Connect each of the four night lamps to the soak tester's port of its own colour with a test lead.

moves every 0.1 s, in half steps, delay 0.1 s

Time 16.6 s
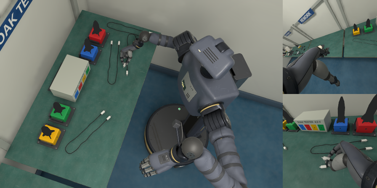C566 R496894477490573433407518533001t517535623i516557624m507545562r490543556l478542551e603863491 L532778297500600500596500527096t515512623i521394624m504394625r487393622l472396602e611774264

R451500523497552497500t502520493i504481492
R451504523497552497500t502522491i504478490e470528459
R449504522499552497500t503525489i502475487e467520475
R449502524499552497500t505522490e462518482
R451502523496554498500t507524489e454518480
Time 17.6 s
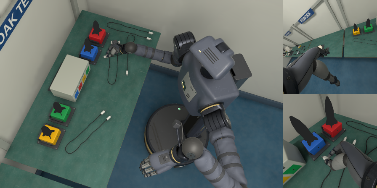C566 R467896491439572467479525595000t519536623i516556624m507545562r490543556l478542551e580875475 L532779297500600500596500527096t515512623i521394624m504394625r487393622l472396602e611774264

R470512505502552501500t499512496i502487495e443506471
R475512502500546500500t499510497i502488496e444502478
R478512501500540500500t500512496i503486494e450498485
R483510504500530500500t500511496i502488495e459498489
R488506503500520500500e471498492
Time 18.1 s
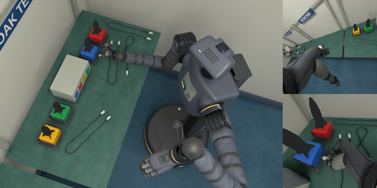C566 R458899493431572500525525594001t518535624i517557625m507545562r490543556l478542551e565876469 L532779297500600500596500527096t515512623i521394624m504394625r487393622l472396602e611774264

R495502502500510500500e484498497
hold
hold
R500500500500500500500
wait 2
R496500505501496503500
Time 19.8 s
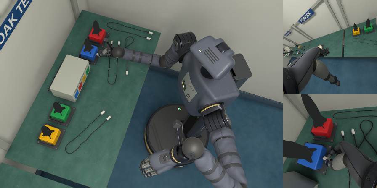C566 R454900496425565489525543587001t517535623i516557624m507545562r490543556l478542551e561875470 L532778297500600500596500527096t515512623i521394624m504394625r487393622l472396602e611774264

Rt504520492i504479491
R494500499t504523491i505476489
Rt501527488i505474487
Rt502529487i506472486
R493500501497500501500
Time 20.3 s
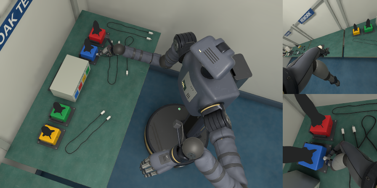C566 R453900496423562485524551583000t517536623i516557624m507545562r490543556l478542551e562875470 L532778297500600500596500527096t515512623i521394624m504394625r487393622l472396602e611774264

R492502503485500504500
R491502505472500510500e500498511
R490500504467500512500
R490500504471500512500
R487498501495498502500
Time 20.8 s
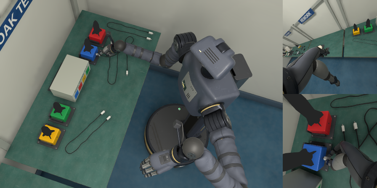C566 R453900497420554475522566572000t515537623i516557625m507545562r490543556l478542551e562875472 L533778297500600500596500527096t515512623i521394624m504394625r487393622l472396602e611774264

R484498496522498494500
R483496495534500493500
R483496493534500491500
R483496493534500491500
R483498495536498492500i506470484e482496501
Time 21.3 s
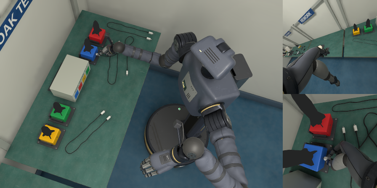C566 R452900497423561483524553581000t514538623i516558625m507545562r490543556l478542551e560875471 L533778297500600500596500527096t515512623i521394624m504394625r487393622l472396602e611774264

R483498495536498492500e481496503
R483498495534500491500e479496498
R482500497522500494500
hold
hold
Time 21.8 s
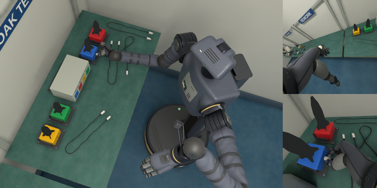C566 R452900496429570501528526592000t514538623i516558625m507545562r490543556l478542551e558875470 L533778297500600500596500527096t515512623i521394624m504394625r487393622l472396602e611774264

hold
R485500500486498507500
R486498503471498512500
R485498504467498512500
R485500504465500511500
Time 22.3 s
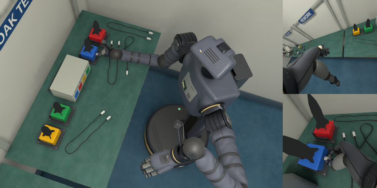C566 R452900496427569497527532591000t513538623i516558625m507545562r490543556l478542551e559875471 L533778297500600500596500527096t515512623i521394624m504394625r487393622l472396602e611774264

R486502503464500513500
R486502503466498514500
R485500504466498514500
R485498504467500512500e498496510
R487498501479500508500
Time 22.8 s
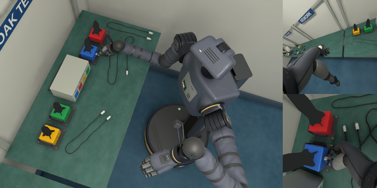C566 R452900497421556476522562575000t513537623i516558625m507545562r490543556l478542551e560875471 L533778297500600500596500527096t515512623i521394624m504394625r487393622l472396602e611774264

hold
hold
hold
R484496496516498498500
R483494493531498494500
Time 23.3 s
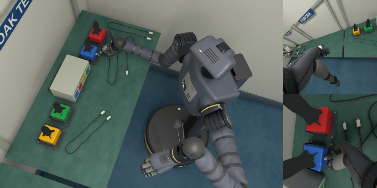C566 R451900497419550470520572566000t513537623i516558625m507545562r490543556l478542551e561875472 L533778297500600500596500527096t515512623i521394624m504394625r487393622l472396602e611774264

R484494491534500491500
R482496490534500491500
R483498493536498492500
R483498493536498492500
R483500493536498492500e483498499
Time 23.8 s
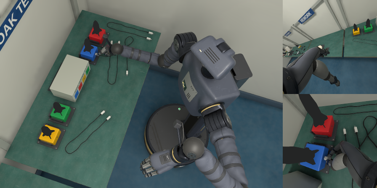C566 R451900497424564487525547585000t515537623i516558625m507545562r490543556l478542551e558875471 L533778297500600500596500527096t515512623i521394624m504394625r487393622l472396602e611774264

R483502493534498493500e484498502
R484502496521500496500
hold
Rt503528487i506470485
hold
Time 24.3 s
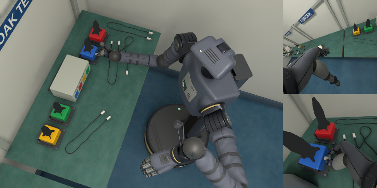C566 R451900496429570502528525593000t515537623i516558625m507545562r490543556l478542551e557875470 L533778296500600500596500527096t515512623i521394624m504394625r487393622l472396602e611774264

Rt502522491i505476489
R492502499500498500500t501507497i502491497
R496502498500500500500t500499500i500501500
R498502499t500498500i500502500
R503500499500498500500t500497500i500502499
R511492500500492500500t500496500i500503499
R519482502500484500500t500487501i499512500m500499505r500498504l500498504
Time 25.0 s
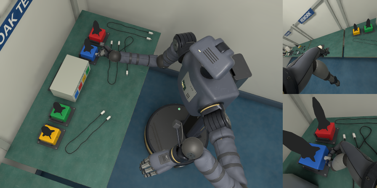C566 R451900496429570502528525593002t515535623i516561625m507545562r490543556l478542551e557875470 L532779297500600500596500528096t515512623i521394624m504394625r487393622l472396602e611774264

R529474504500472500500t500487501i499514500m500499504l500499503
R536470502500464500500i500509501m500499509r500498507l501498506
R536478498500456500500i500502500m500499507r500500504l501499503e563482566
R531490494500450500500m500500506r500500504l500500502e564472575
R530496491500448500500i500499500m500500503r500500502l500500502e559464575
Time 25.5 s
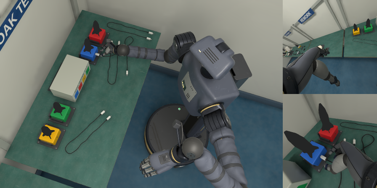C566 R459894495431570482500525597022t515521624i515574625m507543571r490541562l479539556e570873482 L532779297500600500596500527096t515512623i521394624m504394625r487393622l472396602e611774264

R528496490500448500500r500500502
R527494492500448500500r500500502
R527494492499448502500l500500502
R528494490497448501500r500499501
R528496490498448499500
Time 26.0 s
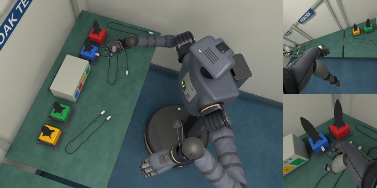C566 R467892491448570451453525585022t515521624i515573625m507543574r490541565l478539559e584860502 L532779297500600500596500527096t515512623i521394624m504394625r487393622l472396602e611774264

R532498486500448500500l501500500e511414576
R536502481501448503500e507410570
R543504475504448506500
R548506468506448507500
R549508467503448508500
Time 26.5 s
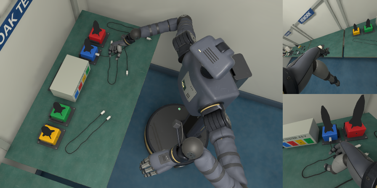C566 R478892486477571433418522552022t515521624i515573625m507543574r490540566l479539559e587838522 L532779297500600500596500527096t515512623i521394624m504394625r487393622l472396602e611774264

R549510467503448508500
R547510466506450507500
R548512464505452509500
R548522464504464515500
R546532468505478519500
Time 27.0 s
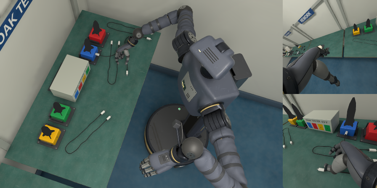C566 R492895476505574432401514509022t515521624i515573625m507543574r490540566l479539559e586828527 L532779297500600500596500527096t515512623i521394624m504394625r487393622l472396602e611774264

R537532474506490518500
R525526482503498512500
R512514492501500507500
hold
hold
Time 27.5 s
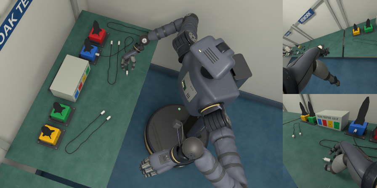C566 R501902471501576435400500499022t515521624i515573625m507543574r490540566l479539559e596836520 L532778297500600500596500527096t515512623i521394624m504394625r487393622l472396602e611774264

hold
hold
R496510498t500504500i500495500
R491522496
R489528495502500501500i500495500
R491526496t500503500i500496500
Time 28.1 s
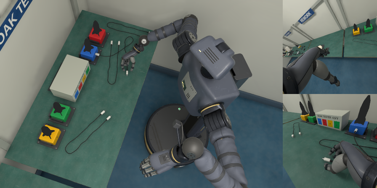C566 R500904470501576435400500499018t515523624i515570625m507543574r490540566l479539559e595838519 L532779297500600500596500527096t515512623i521394624m504394625r487393622l472396602e611774264

R494520498
R500512500t500503500
R502508501t500507499i501492498
Rt500518495i502481494m500500497r500500497l500500498
R502508501t501526491i504474490
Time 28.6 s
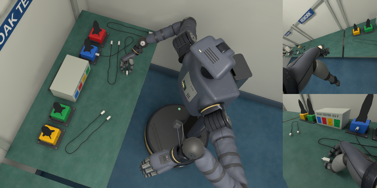C566 R498908470500577436400499499012t516527624i516566625m507543574r490540566l479539559e593841518 L533778296500600500596500527096t515512623i521394624m504394625r487393622l472396602e611774264

Rt500518494i503484494m500500497r500500497l501500497
Rt499511497i501492497m500500497r500500497
Rt499518493i501484493m500500497r500500497l501501498
R500500500t500523490i503478489m500500497r500500497l500500498
R498478499t501525490i504476489m500500497r500500497l500500498
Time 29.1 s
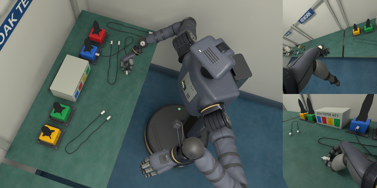C566 R499909470501577436400500499000t518534623i517556623m507543569r490540561l479540556e593842518 L532779297500600500596500527096t515512623i521394624m504394625r487393622l472396602e611774264

R493454495499502497500t501525490m500500497l500500498
R476446479497508488500t500518494i503483493m500500497r500501497l500501498
R461452459492514477500t500510497i502490496m500500497l500501498
R444462443490522472500t500508498i502491497m500501498l500501498e433512504
R432470436490528467500t501510497i502490496r499501499e442560473
